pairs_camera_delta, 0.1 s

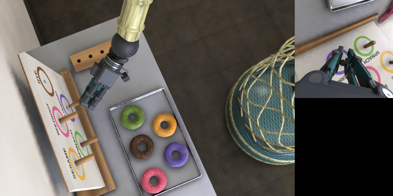R -193 10 1349, -54 77 34, 16 50 -85, 14. Camera 1428, 0 -25 -97

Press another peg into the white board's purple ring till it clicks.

position x=-2 y=+1 z=+0 rotation rx=-0.1 ry=+0.0 rz=+0.0 grip=-14
